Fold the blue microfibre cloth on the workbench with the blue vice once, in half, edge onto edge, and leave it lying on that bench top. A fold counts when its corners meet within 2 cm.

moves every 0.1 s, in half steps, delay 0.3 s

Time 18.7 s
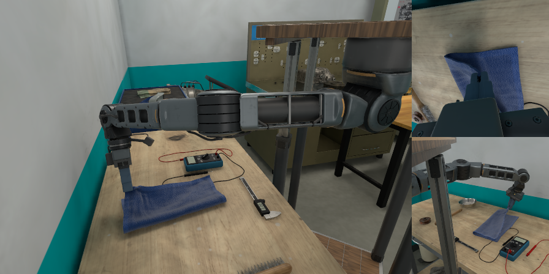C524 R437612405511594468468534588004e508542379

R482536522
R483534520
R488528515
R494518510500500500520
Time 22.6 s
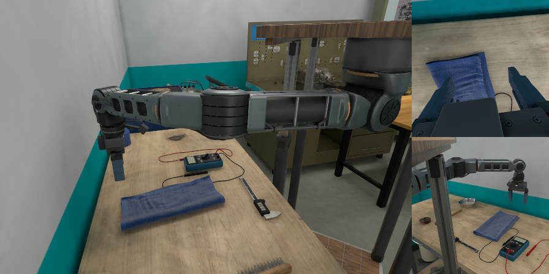C524 R429602415495600498465500594086e510539371

R502544499496500513460
R502544499496498509500
R502544499498498505500
R503536501
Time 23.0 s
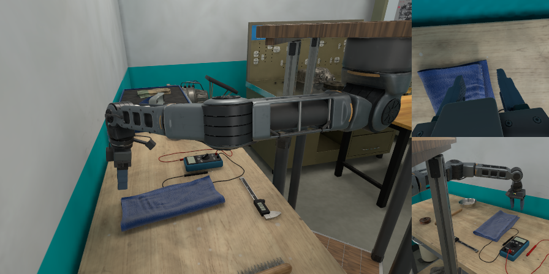C524 R429613414484599494465500594050e512543367

R504530500
R503522501
R502514499
R503506501
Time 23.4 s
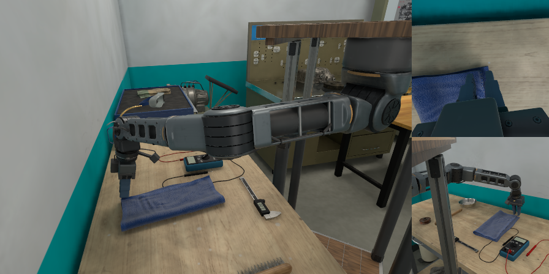C524 R429623414480598492464500593019e512548366

hold
hold
R503496501498500501491
R503496501498500501491
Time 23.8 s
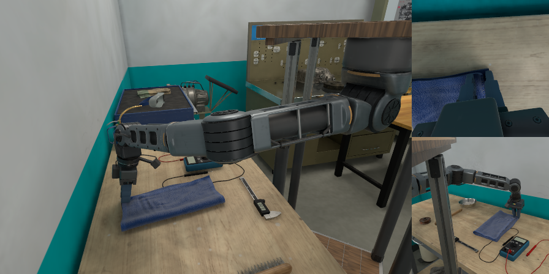C524 R429628414479598492464500593019e512550366

R503496501500500500491
hold
hold
R503496501501500502494
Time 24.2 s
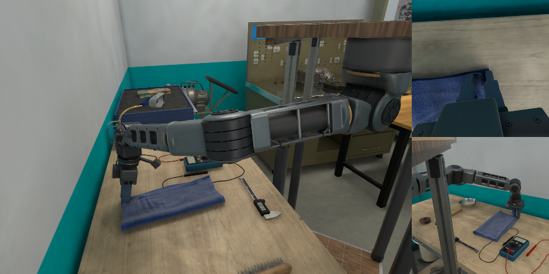C524 R429628414479597491464500593019e512550366

R503496501501500502495
hold
hold
hold
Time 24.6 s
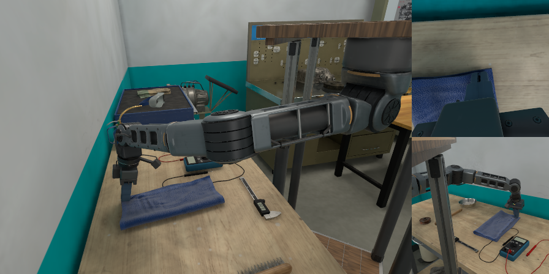C524 R429628414479597492464500593003e512550366

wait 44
R502496499
hold
hold
hold
R502488499486500494500
R503480501472500489500
R501476506468500489500
R500476504467500488500
R498480510467500488500
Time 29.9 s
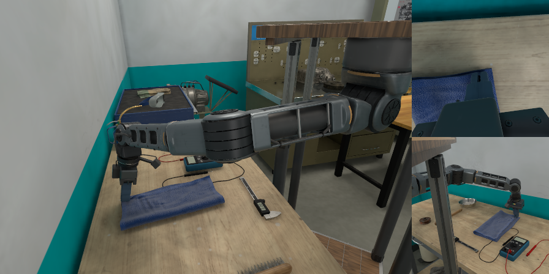C524 R429627414481597488464504593003e511549368

R496484513468500489500
R496496511470500488500
R497508508470500488500
R498514505472500489500
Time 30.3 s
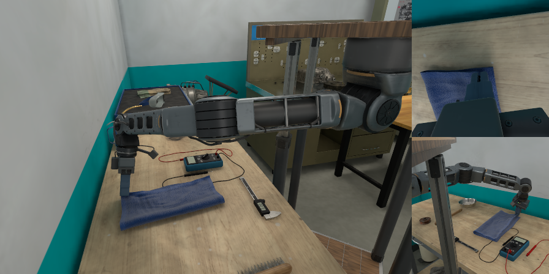C524 R429623415490593465465530589003e506546385

R500514504478500491516
R501506502487500496500
hold
hold
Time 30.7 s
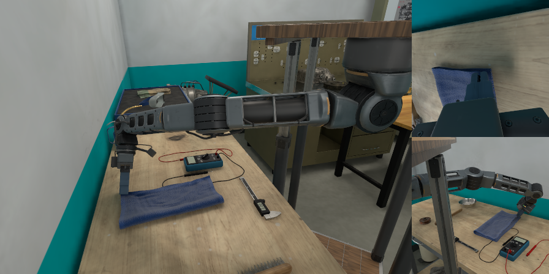C524 R428624417497585447469550581003e504552405

R503498501
hold
hold
R503496501
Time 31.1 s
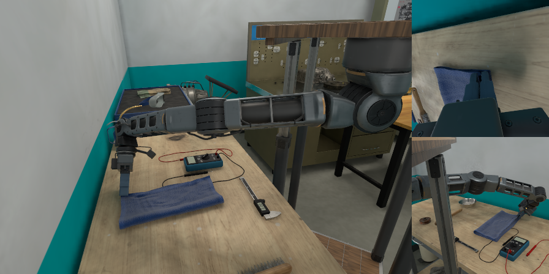C524 R428626417500580440470557576010e505555411

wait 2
R500478513500502500500
R497458526502504499540
R504440530512512496540
R512428523519520493540
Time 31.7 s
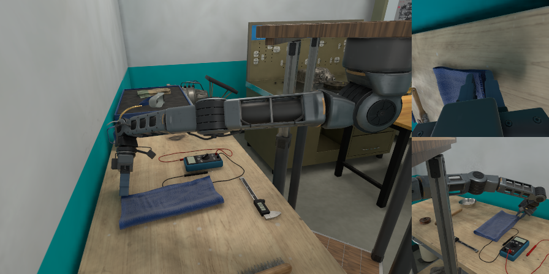C524 R428626417500580440470557576019e505556411

R527424509522524491540
R538430501524526490540
R548436489525526492540
R556444483525526492540
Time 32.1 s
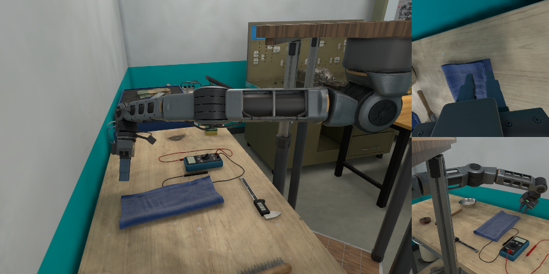C524 R429613423496585448482550584025e504546406

R563450475524526490540
R564458472524526490537
R567466468524526490500
R571470467523526488500
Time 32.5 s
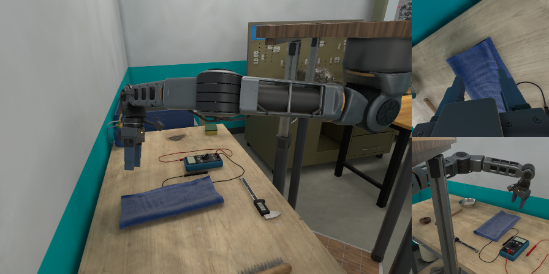C524 R439600420493594466503535594061e508532383

R572476466523526488500
R571482467524524490500
R565488469522522491500
R555492472518520491500
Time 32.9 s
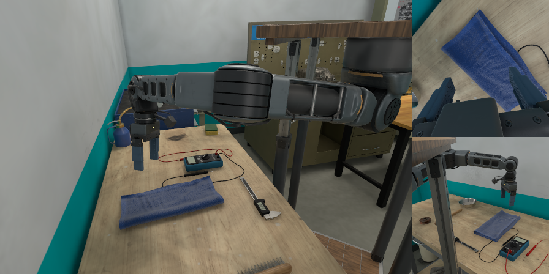C524 R454593413495599484524517595094e517526360

R535496485511512495500
hold
hold
hold
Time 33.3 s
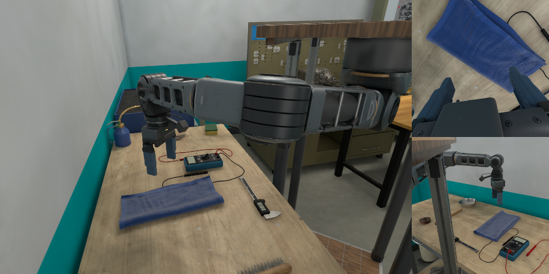C524 R467591406499600499540501592094e528528343

hold
hold
R514502511500492500460
R530506523500484500460
R541510533500476500460
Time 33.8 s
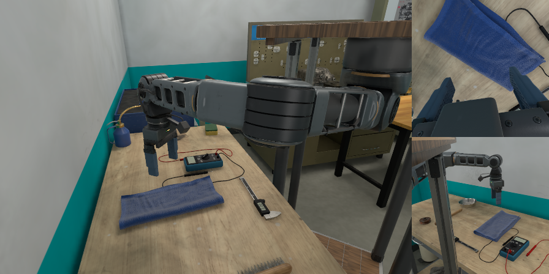C524 R467592406500600500540501591094e529529341

R548514541500470500460
R553520547500468500460
R556524548500466500460
R555528551502466499460
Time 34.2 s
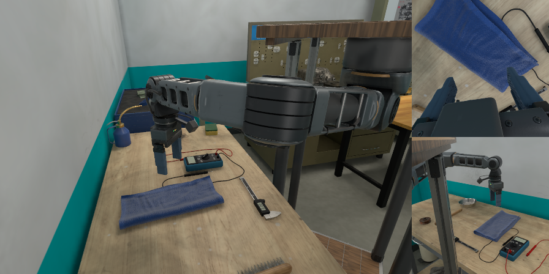C524 R472594411500600500530500595082e529528341

R552532550500466500460
R549536549500464500460
R547540548500464500463
R541546546500464500500
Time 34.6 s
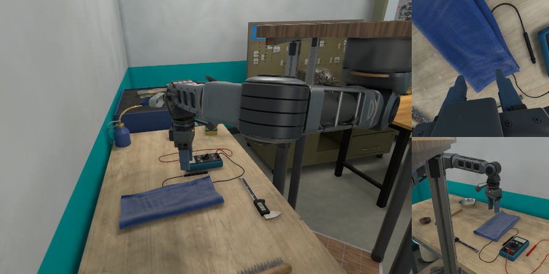C524 R484600421500600500504500600046e527529343

R537550546500466500500
R527554545502478499500
R521560541500490500500
R513556534500496500500
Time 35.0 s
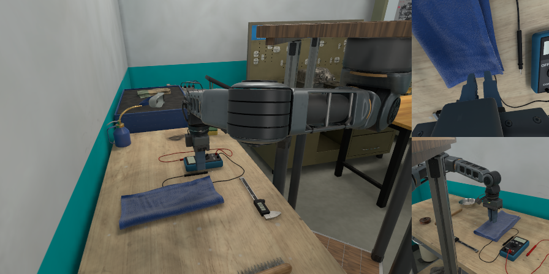C524 R493608430500600499480500598014e522532349

R507546528
R501532520
R500522513
R499510507
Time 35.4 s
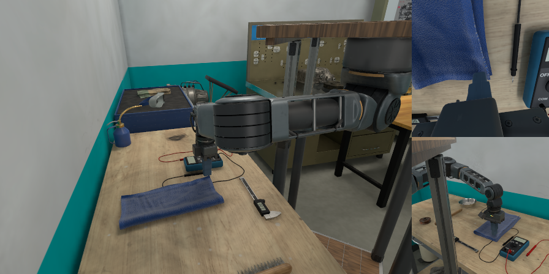C524 R498621440500600500466500594000e517540356

hold
hold
hold
R498478501
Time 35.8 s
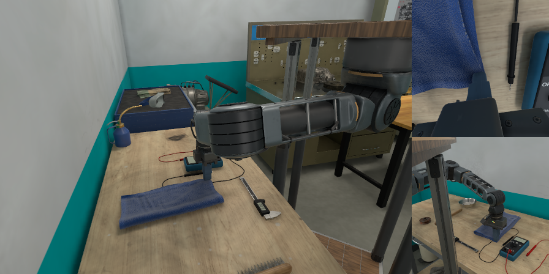C524 R498629443500600500466500594000e515544359

R488456499
R469444491
R452440480
R436446470
R427456465
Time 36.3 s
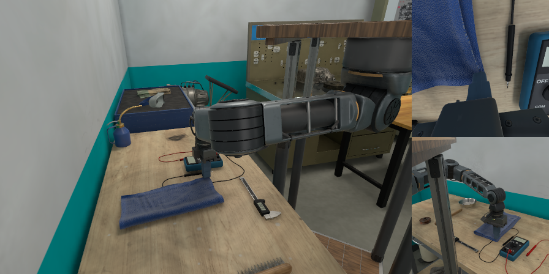C524 R497624443500600500466500594000e515541359

R423466463
R420472462
R418478461
R419484460
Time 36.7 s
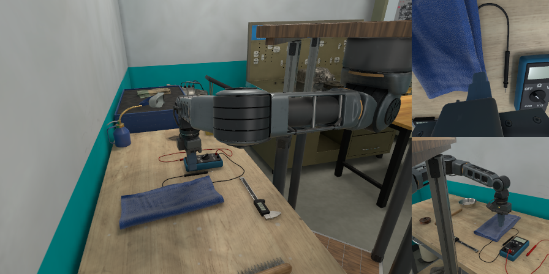C524 R483613437500600500466500594000e517536356

R417488459
R417490459
R418496458
R419500460
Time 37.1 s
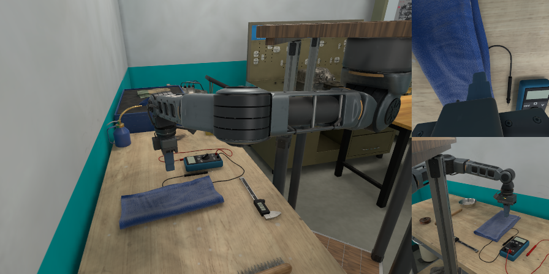C524 R464609428501600500466500594000e517536357

R420506462
R423510463
R436516470
R453520479
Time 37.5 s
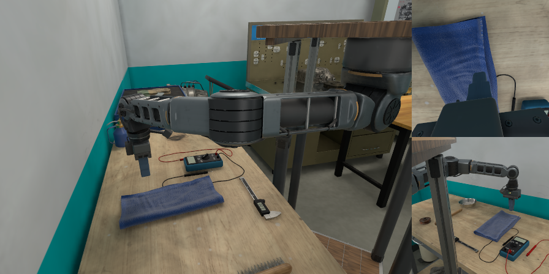C524 R448608420501600500466500594000e514538362

R477512489
hold
R501496502
hold
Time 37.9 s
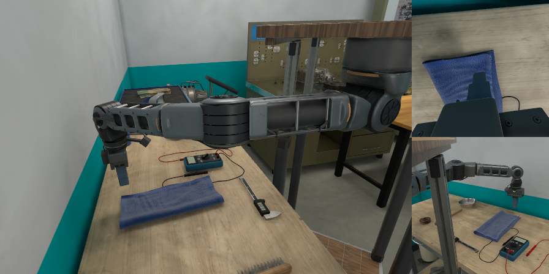C524 R432611412501600500466500594000e510543370

R502498504
R501510506
R498526510
R496538515
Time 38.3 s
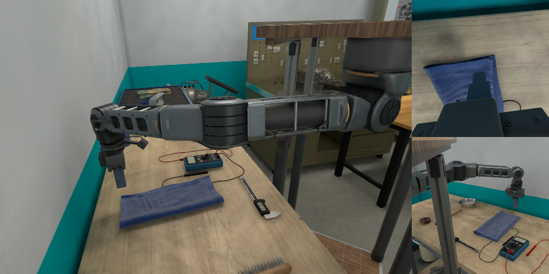C524 R430612411500600500466500594000e510544371

R496544518
R496544518
R497538517
R498528514
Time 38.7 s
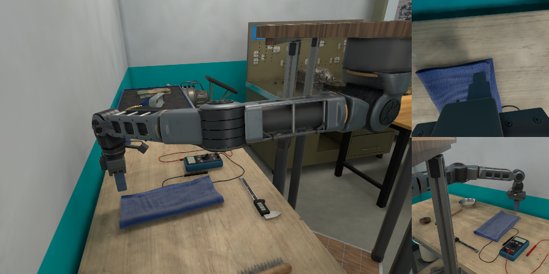C524 R429618414500600500466500594000e509547374

R499516512
R501506506
hold
hold
